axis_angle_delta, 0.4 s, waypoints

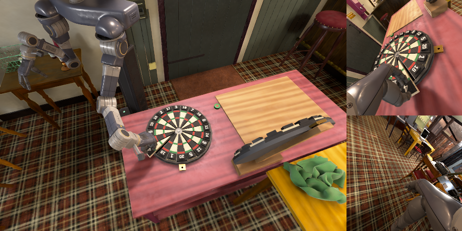R 335 -267 184, 0 0 -100, 100 0 0, 96, tips 15 -12 123, 21 106 124, 4 106 125, -13 107 122, -28 104 102. L 327 523 61, 7 -1 -100, 94 -33 7, 20, tips 15 -26 124, 23 -61 125, 7 -62 125, -10 -43 56, -22 -41 51. Base. Camera 579 832 887, -49 -31 -82, -50 87 -3

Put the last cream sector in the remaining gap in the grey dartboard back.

right position: 0.0 0.0 0.0; rotation: 0.29 -0.94 -0.16 0.1
left position: -2.4 0.9 -0.7; rotation: -0.36 0.86 -0.35 1.6; gripper: 0.6; thumb: 0.3 -2.4 -0.8; index: -0.2 1.6 -0.7; middle: 0.0 0.9 -0.4; ring: 0.0 0.0 0.0; little: 0.1 0.1 0.1
base: 0.0 0.0 0.0
